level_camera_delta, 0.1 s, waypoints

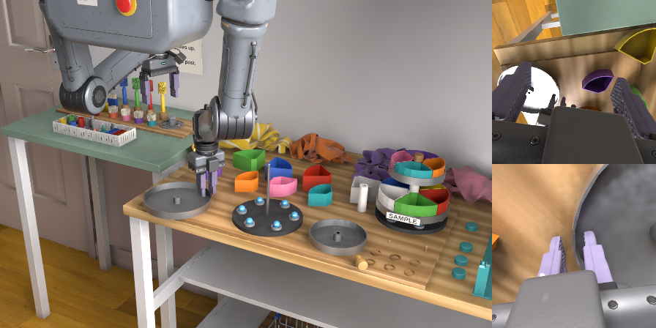R -108 802 1601, -1 100 0, -84 -1 -53, 23. L -256 572 1779, 0 100 0, 73 0 69, 94. Base. Camera 830, 0 41 91, 100 -1 0

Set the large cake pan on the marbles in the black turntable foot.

R499500500500500499480 L500500500501500500500 B500500500
